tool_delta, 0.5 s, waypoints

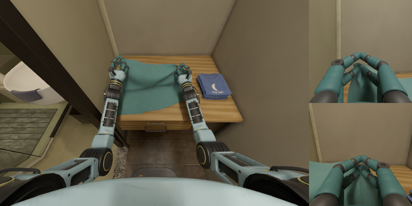R 170 453 595, -13 -14 98, 99 0 13, 0, tips 19 -3 130, 19 6 132, -19 9 128, -19 -8 128. L -193 380 567, 11 -33 94, 99 0 -11, 0, tips 19 3 131, 19 -6 132, -19 -8 128, -19 8 128. Base. Head 0 55. Camera 778, 0 82 57, 100 0 0

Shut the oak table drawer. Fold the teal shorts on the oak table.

R515502521499506499500t500530476i500454456m500463470r500537469 L522496549501505501501t500469476i500545457m500538469r500463470 B500500500
